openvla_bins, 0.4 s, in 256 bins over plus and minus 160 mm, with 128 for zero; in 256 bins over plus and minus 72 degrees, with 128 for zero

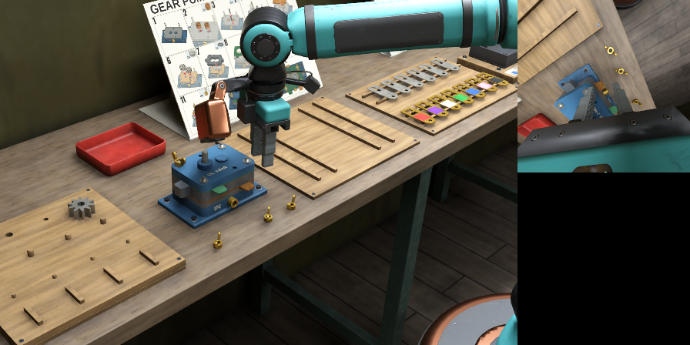R 6 -33 1347, -3 85 52, 44 48 -76, 32. Camera 795, 3 -85 -53

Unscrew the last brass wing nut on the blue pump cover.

56 114 127 126 183 162 75
